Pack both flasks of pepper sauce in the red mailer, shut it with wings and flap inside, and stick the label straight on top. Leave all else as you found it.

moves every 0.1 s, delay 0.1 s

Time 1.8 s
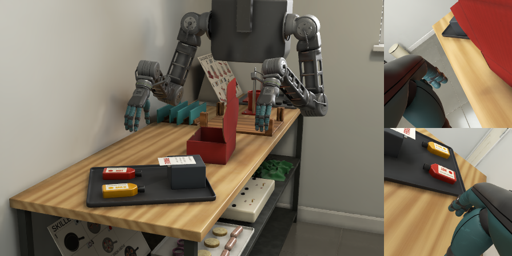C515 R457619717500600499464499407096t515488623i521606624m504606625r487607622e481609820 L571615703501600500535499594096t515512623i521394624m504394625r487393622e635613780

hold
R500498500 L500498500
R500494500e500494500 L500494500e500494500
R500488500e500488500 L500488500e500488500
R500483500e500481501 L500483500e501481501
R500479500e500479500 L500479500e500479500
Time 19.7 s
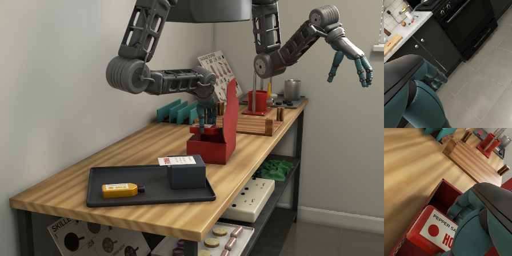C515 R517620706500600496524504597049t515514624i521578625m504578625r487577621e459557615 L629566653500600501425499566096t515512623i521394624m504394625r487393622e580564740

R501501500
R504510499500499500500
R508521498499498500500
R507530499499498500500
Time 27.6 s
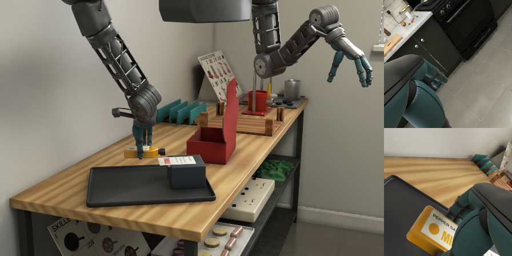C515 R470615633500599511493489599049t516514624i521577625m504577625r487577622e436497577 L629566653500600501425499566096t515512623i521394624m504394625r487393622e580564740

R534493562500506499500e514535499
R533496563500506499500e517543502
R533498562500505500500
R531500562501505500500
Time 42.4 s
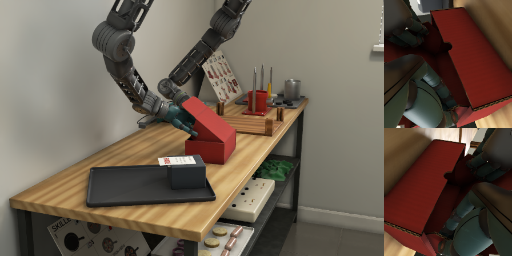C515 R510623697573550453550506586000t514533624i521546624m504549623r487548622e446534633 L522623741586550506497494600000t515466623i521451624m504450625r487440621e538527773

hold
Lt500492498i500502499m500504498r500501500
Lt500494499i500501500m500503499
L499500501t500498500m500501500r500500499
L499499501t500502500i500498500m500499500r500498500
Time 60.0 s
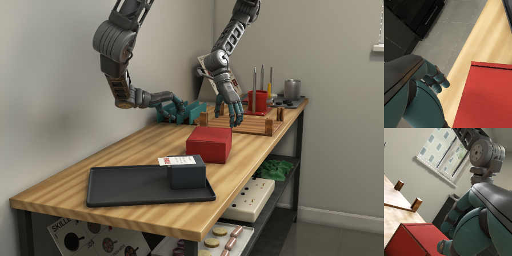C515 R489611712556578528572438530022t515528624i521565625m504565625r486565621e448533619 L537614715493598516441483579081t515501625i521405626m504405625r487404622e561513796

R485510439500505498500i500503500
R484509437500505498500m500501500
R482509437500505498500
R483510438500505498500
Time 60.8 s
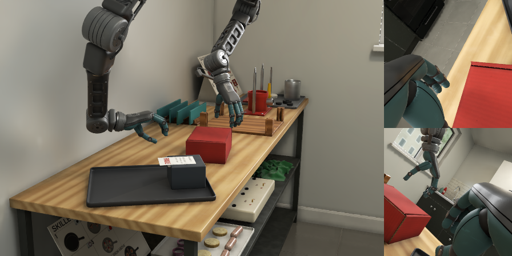C515 R475618657564574520572433519028t515525624i521568625m504569625r487568621e446523601 L537614715493598516441483579081t515501625i521405626m504405625r487404622e561513796

R488512440499507497500
R491513444499507497500
R497514457500507497500
R503513471500507497500
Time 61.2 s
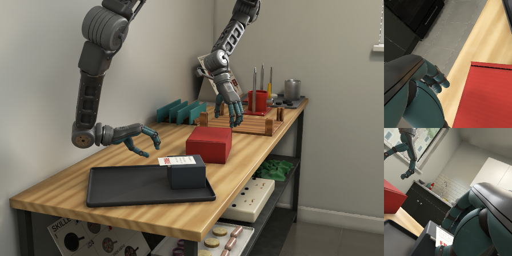C515 R473623636569571513570430513028t515525624i521568625m504569625r487568621e446524602 L537614715493598516441483579081t515501625i521405626m504405625r487404622e561513796

R505508487500506498500
hold
hold
hold
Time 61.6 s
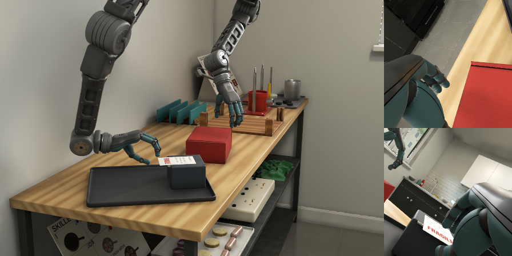C515 R474625634570571511570429510028t515525624i521568625m504569625r487568621e447526605 L537614715493598517441483579081t515501625i521405626m504405625r487404622e561513796

R506502500
R512504500
R516505500
R515504501
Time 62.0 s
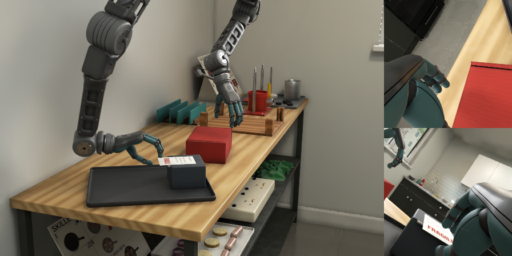C515 R478626634570571510570429510028t515525624i521568625m504569625r487568621e448527604 L537614715493598517441483579081t515501625i521405626m504405625r487404622e561513796

R514503501
R514503500
R509502500
hold
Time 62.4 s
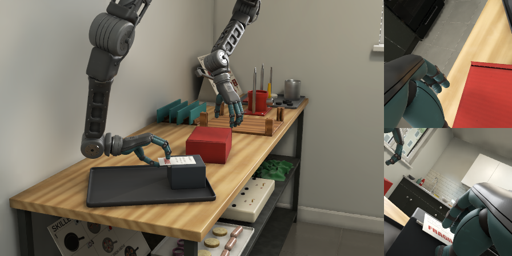C515 R483627634570571510570429510028t515525624i521568625m504569625r487568621e450527604 L537614715493598517441483579081t515501625i521405626m504405625r487404622e561513796

hold
hold
Rt500504500i500496500m500495500r500495500
hold
Rt500504500i500496500m500495500r500495500
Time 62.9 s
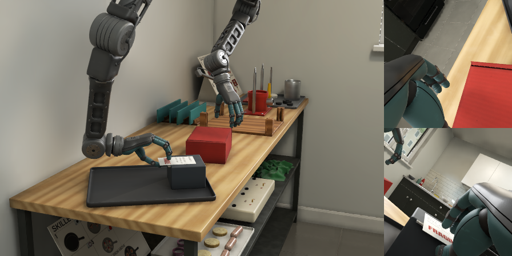C515 R483627634570571510570429510021t515529624i521565625m504564625r487564621e450527604 L537614715493598517441483579081t515501625i521405626m504405625r487404622e561513796

Rt500504500i500496500m500495500r500495500
Ri500496500m500495500r500495500
Rt500503500i500496500m500495500r500495500
Rt500503500i500496500m500495500r500495500
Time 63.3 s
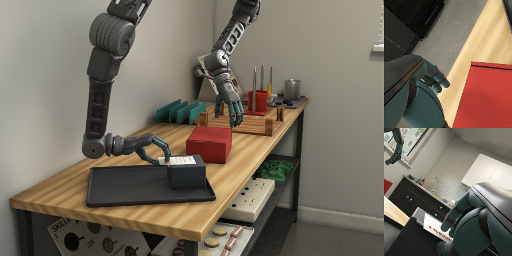C515 R483627634570571510570429510013t515532624i521561625m504559625r487559622e450527604 L537614715493598517441483579081t515501625i521405626m504405625r487404622e561513796

Rt500504500i500496500m500495500r500495500
Rt500504500i500495500m500495500r500495500
Rt500504500i500495500m500499500r500495500
Rt500505500i500495500
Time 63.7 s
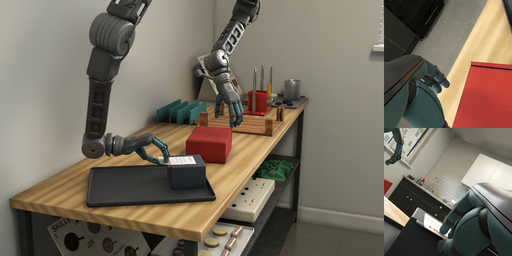C515 R483627634570571510570429510006t515535624i521556625m504556626r487553622e450527604 L537614715493598517441483579081t515501625i521405626m504405625r487404622e561513796

Rt500499500
Rt501505499i500498499m500497499
Rt501507498m500496499r501498499
Rm500497499
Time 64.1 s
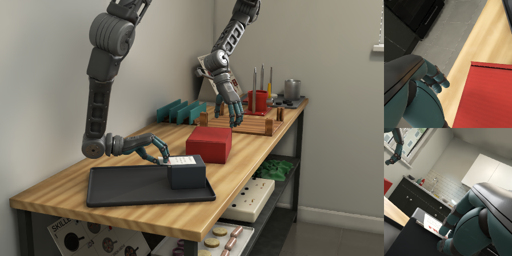C515 R482627634570570510570429510005t515535625i521555625m504556626r487552622e450527604 L537614715493598517441483579081t515501625i521405626m504405625r487404622e561513796

Ri500498499
Ri500497499m500496498
hold
hold
R498498500
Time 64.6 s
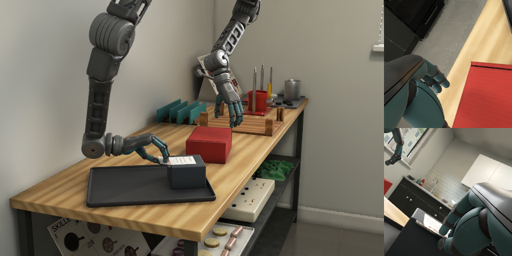C515 R482627634570570510570429510004t515536624i521555625m504556626r487552622e450527604 L537614715493598517441483579081t515501625i521405626m504405625r487404622e561513796

R494495499
R488493498
R482492497i500496499r500498499
R479487497r500499500
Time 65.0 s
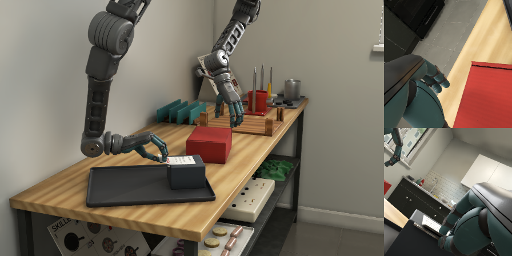C515 R478624634570571510570429510000t516539624i521553625m504553625r488551621e448525602 L537614715493598517441483579081t515501625i521405626m504405625r487404622e561513796

R483482498m500498500
R484477498
R484473497t500503499
R484468497r500499500
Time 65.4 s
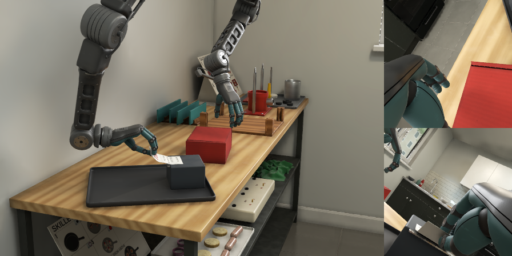C515 R472617633570571510570429510000t516539624i521552625m504552625r488551622e443518597 L537614715493598517441483579081t515501625i521405626m504405625r487404622e561513796

R484466497
R485469498m500498499
R489476498
R494486499
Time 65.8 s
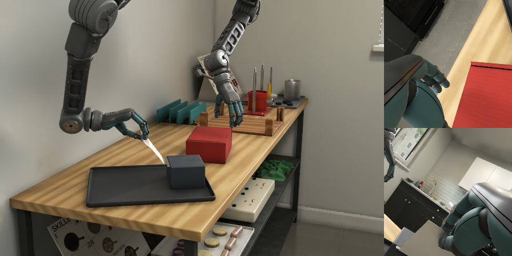C515 R466604632570571510570430510000t515539624i521552625m504552625r488550622e439508591 L537614715493598516442483579081t515501625i521405626m504405625r487404622e561513796

hold
hold
hold
hold
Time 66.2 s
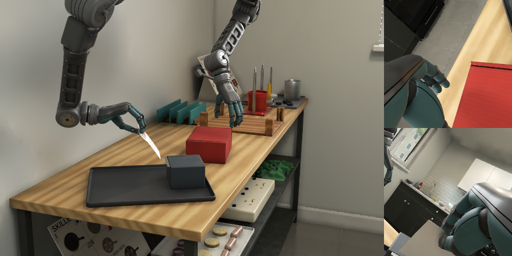C515 R465602632570571510570429510000t515539624i521552625m504552625r488550622e438507590 L537614715493598517441483579081t515501625i521405626m504405625r487404622e561513796

B500501500
B498507496
B493519490
B487534483
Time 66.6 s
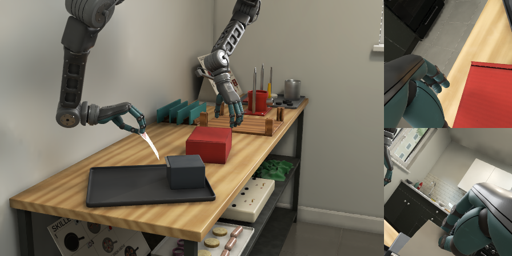C515 R466602633570571510570429510000t515539624i521552625m504552625r488550622e438507594 L538614716493598516442483580081t515501625i521405626m504405625r487404622e564513798

B482547477
B478555472
B475558470
B474557470
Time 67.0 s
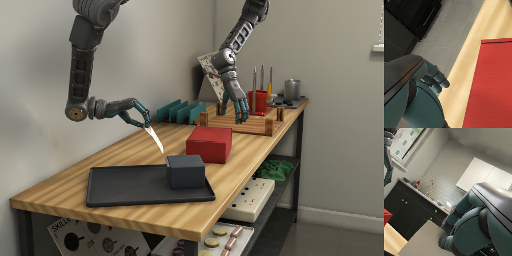C515 R469602657571571505570429505000t515539624i521552625m504552625r488550622e439507621 L547614734495598517447483583081t515501625i521405626m504405625r487404622e579513816

B475552473
B477544477
Rt499502499m501498499r500499500 B482533482
B489520489
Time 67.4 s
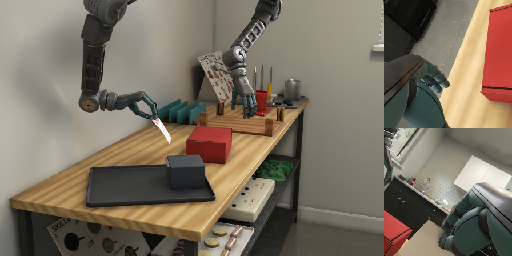C515 R473602685571571500571429499000t515539624i521552625m504552625r488549622e440507647 L557614756496598518454483587081t515501625i521405626m504405625r487404622e593513832

hold
hold
hold
hold
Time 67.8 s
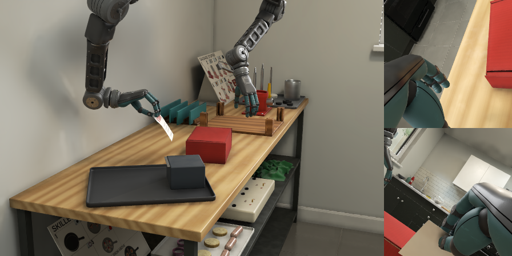C515 R474602686571571499571429499000t515539623i521552625m504551625r488549622e440507650 L558614757496598517455483588081t515501625i521405626m504405625r487404622e595513833

hold
hold
R513499508500501499500 L492499495502507502500t500492500i500509500m500510500r500509500
R527498518500502499500 L483499490504514503500t500490500i500512500m500512500r500511500
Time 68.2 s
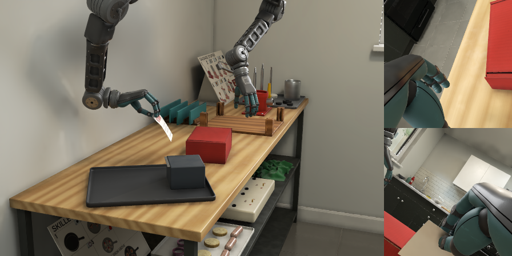C515 R474602687571571499571429499000t515539623i521552625m504551624r488549622e440508650 L558614757496598518455482588081t515501625i521405626m504405625r487405622e595514833

R544497529500504498500 L474498481506522505500t500490500i500511500m500512500r500511500
R552495535499505498500 L468498477508527507500t500491500i500511500m500512500r500511500
R558494538500505497500 L466499474509529508500t500491500i500512500m500512500r500512500
R559494539500505497500 L466501475509528507500t500491500i500512500m500512500r500512500
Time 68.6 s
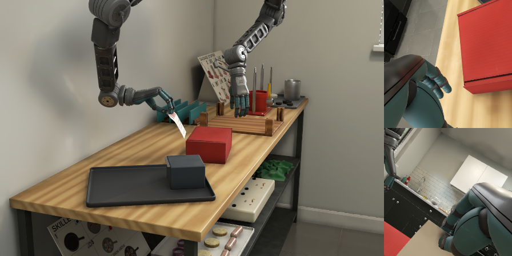C515 R495600700573568494568427495000t515539623i521552625m504551624r488549622e443513653 L545613749496595530492470595049t515487625i521423626m504424625r487422622e595523825

R557496538500505497500 L470503480507523506500t500491500i500506500m500505500
R554498536499506497500 L477503487505517504500t500490500i500506500m500505500r500506500
R544502530499506497500 L488502495503509503500t501496499i500505499
R531505522500505498500 Lt502485496i499512497m500508498
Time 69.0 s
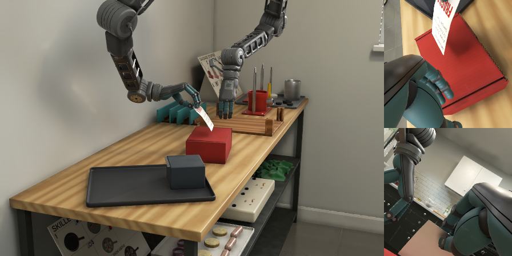C515 R515599713575566488565424490000t515539623i521552625m504551624r488549622e448523661 L536614743499592538517463591031t515477625i521431626m504431625r487430622e593531815

R516505511500503499500 L500500500t500495499i500503500m500501500
Lt501487497i500505499m500502499
Lt499503501i500497501m500499501
Lt499505502i500496501m500498501
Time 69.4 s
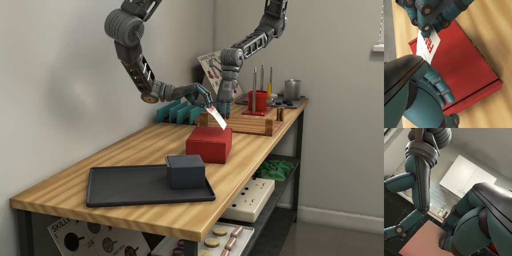C515 R521601717575564485563424488000t515539623i521552625m504551624r488549622e450526665 L535614743498592539518462591015t516466622i521438624m504435624r487432622e593531815

Lm500498501
Lt500504501
hold
R500500499
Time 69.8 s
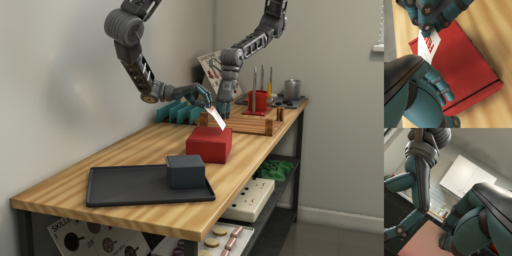C515 R521601717575564485563424488000t515539623i521552625m504551624r488549622e450526665 L535614743498592538518462591025t515473625i521433626m504433625r487432622e593531815

hold
hold
Rt500503499r500499500
hold
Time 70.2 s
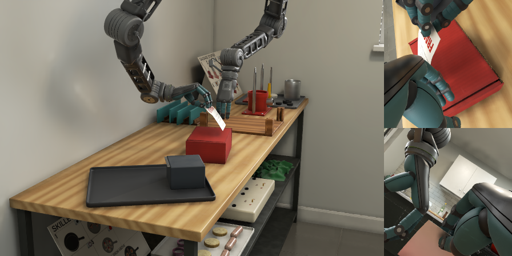C515 R521601717575564486563424488000t515539623i521552625m504551624r488549622e450526664 L535614743498592538518462591026t515474624i521433626m504433625r487432622e593531815

R502506500499499500500
R505516501496497500500
R502524502494497500500
R493526504495498499500
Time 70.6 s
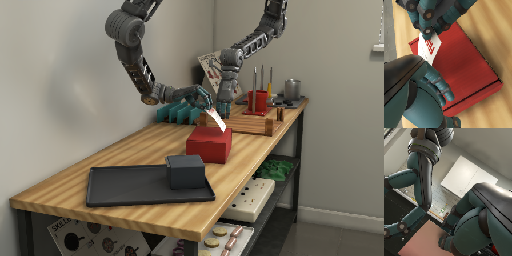C515 R522605717575564485564423492000t515539623i521552625m504551624r488548622e453529667 L535614743498592538518462591026t515474624i521433626m504433625r487432622e593531815

R483525505498499498500 L498502493e500505493
R481526504499499497500 L496505480
R483526503499500497500 L495507467
R487525502 L493507462
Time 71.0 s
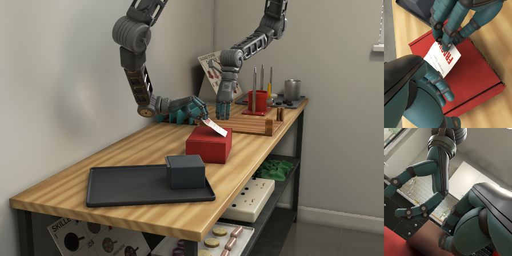C515 R516615719578561484561421496000t515539623i521552625m504551624r488548622e458534676 L534615738498592538517462591026t515474624i521433626m504433625r487432622e591535810

R492519502500500498500 L493508462
R497510500500500499500 L494509463
L495512471
L497514483
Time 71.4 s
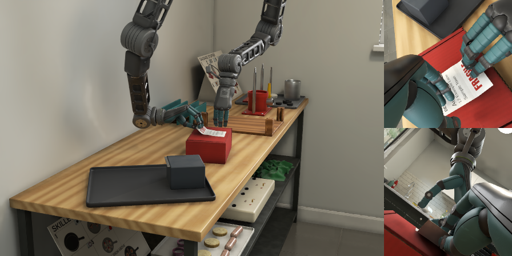C515 R513621719580558484559419496000t516539623i521552625m504551624r488548622e461537682 L532619723498592539518462591026t515474624i521433626m504433625r487432622e585540798

L499515494
R501500500 L501514499499500499500
R502500500 L496510500
R502500500 L490507503
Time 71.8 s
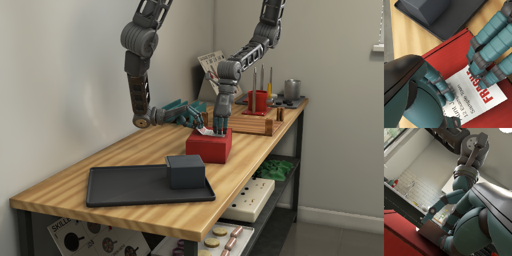C515 R513621719579559484559419496000t516539623i521552625m504551624r488548622e461537681 L531624719498593538517463591023t515474624i521436625m504435624r487432622e584541795

R502500500 L485504505i500496500m500496501r500499500
R501500500 L482504507501500501500i500495501m500495502
L485504506i500494501m500495502r500498501
Li500494502m500495502r500497501
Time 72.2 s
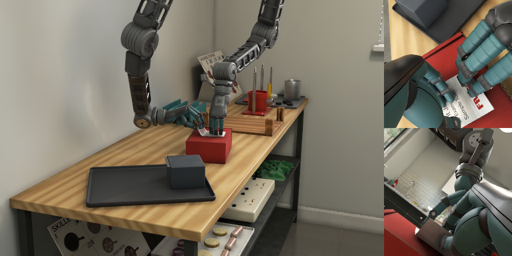C515 R514622719579559484559419496000t515538624i521552625m504551625r488548622e461537681 L526625720498593537517463591023t515474624i521436624m504436624r487434621e580540794

L497503504i501493502m500494503
L498503504m500493503
Li501492502r500497501
Lm500493502
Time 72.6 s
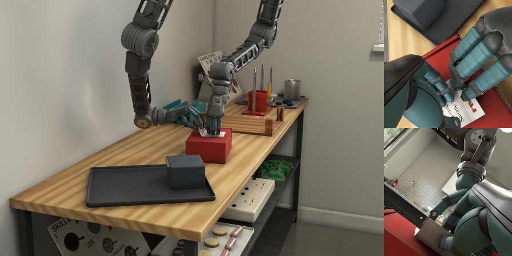C515 R514622719579559484559419496000t515538624i521552625m504551625r488548622e461537681 L525624720498593537517463592024t515474624i521435625m504434625r487432622e580540795

Rt500503499r500499499 Li501492501
R497499500t500501500i500499500m500499500r500499500 L498506503i501491501m501493502
R496499501t500499500i500501500m500501500r500501500 L498508503m501492503
R495498501t500497500i500504500m500504500r500504500 Li501491502r500497501
R494498501t500495500i500506500m500506500r500506500 Li502490502
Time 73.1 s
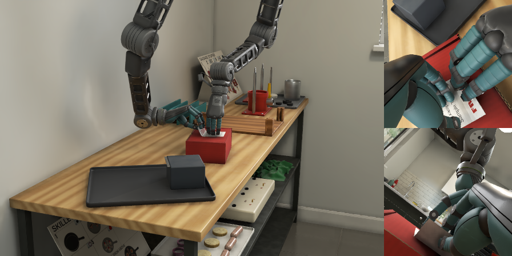C515 R514621719579558484559419496001t515537624i521553625m504552625r487549622e461537681 L525625720498593537517464592023t515474624i521435624m504435624r488434621e580540794

R492499501t500493500i500508500m500508500r500509500 Li501489503m500490504
R492499502t499493500r500508500 Lm500489504r500496501
R495499501t500497500m500504500r500508500 Li501488503r500496501
R497499500t500501501m500502501 L501508504r500496501
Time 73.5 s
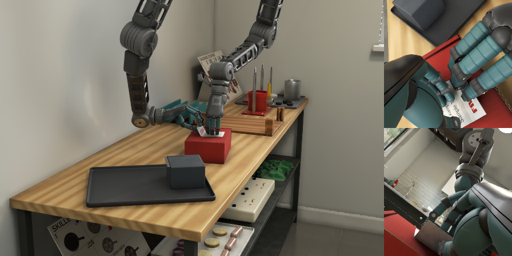C515 R512621719579559484559419496016t515530624i521561625m504560625r487559622e460536681 L524624720498593537517464592024t515474624i521435625m504435625r488432621e580540794

R497499500 Li501487502m499489503
R497499501t500502500 Lm499488503
R498498500 Li501486502
R498499500 Lr500496501
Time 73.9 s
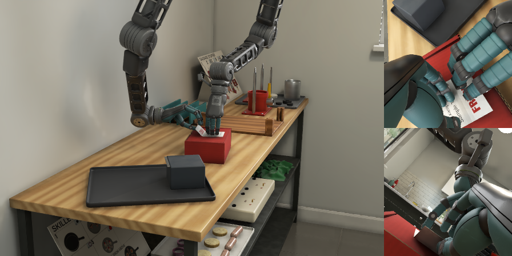C515 R511620720579559484559419496014t515532624i521561625m504561626r487562622e460536681 L524624720498593537517464592024t515474624i521435625m504434625r488432621e580540794

R498499500 Lm499487503
R498499500 Li502485502
R497498500
Lm499487504
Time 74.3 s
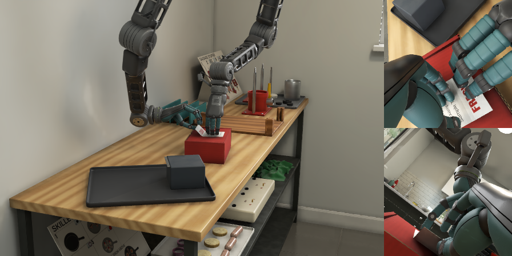C515 R510620720579559484559419496014t515532624i521561625m504561626r487562622e459536681 L524624720498593537517464592025t515474624i521434625m504433625r488432621e580540795

R497499500 Li502485502
R497499500 Li502484502
R494498501 Lr499497501
R492497501
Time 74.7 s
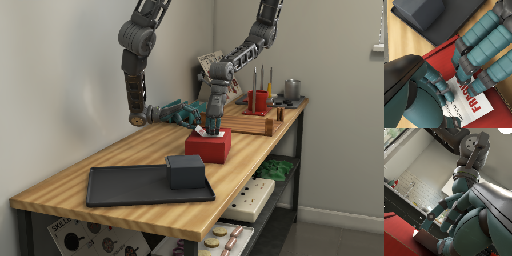C515 R508619720579559484559419496014t515532624i521561625m504561626r487562622e458536681 L524624720498593537517464592025t515474624i521434625m504433625r488432622e580540795

R487497502 Li502484502
R484497502 Li502483502m500487504
R481496503
R482496503 Lm500486504r500498501
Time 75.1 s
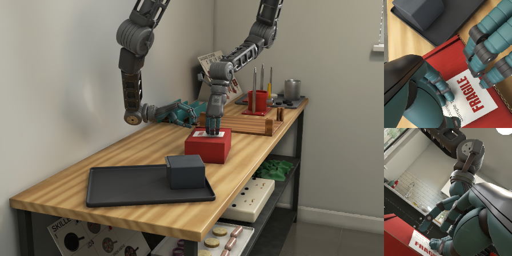C515 R503618721579559484559419496014t515532624i521561625m504561626r487562622e456535682 L524624720498593537517464592025t515474624i521434625m504433625r487431622e580540795

R488497502
hold
Li502482502
hold
R499498500t500494500i500507500m500507499r500507500 L499509504
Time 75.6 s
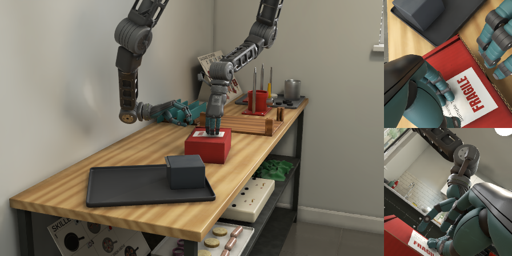C515 R500617722579559484559419496014t515532624i521561625m504561626r487562622e455534683 L524624720498593537517464592025t515474624i521434625m504433625r487431622e580540795

R496490500t500482500i500518500m500515499r500514500 L491508511
R492481501m500515500 L481507520r500499501
R489476502m500512500r500511500 L472507528m500487504
R488474503r500506500 L472508527m500489504r500502499
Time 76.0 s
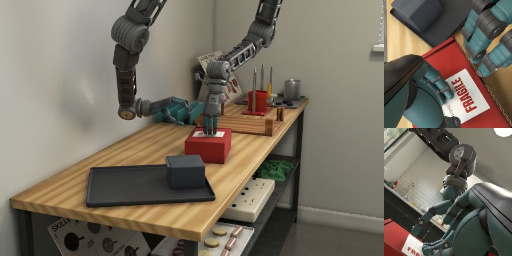C515 R498611722579559484559420497047t515516624i521578625m504577625r487576622e451531678 L519624724498593536517465592032t515474624i521426626m504428626r487430623e577539797

R491474502m500502500 L481508508i501491500m500492503e490501492
R490474502 L487509487503501500500i501494500m500494503
R490475502 L491508472i501495500m501494502
R491478500 L495506467i501493501
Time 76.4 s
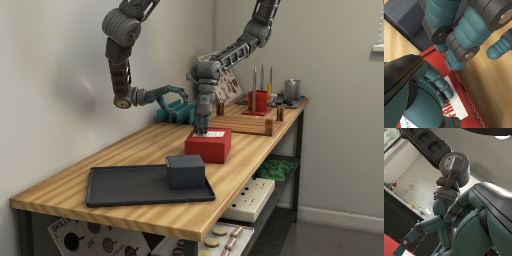C515 R494601723579559484559420496050t515514624i521579625m504579625r487579622e446525672 L512624722498593537517463591028t515474624i521429625m504433626r487432622e572540792

R495487500 L510505475i501493501
R499495500 L523505486i501493502
L533505493i500494502
L535505496i499498501
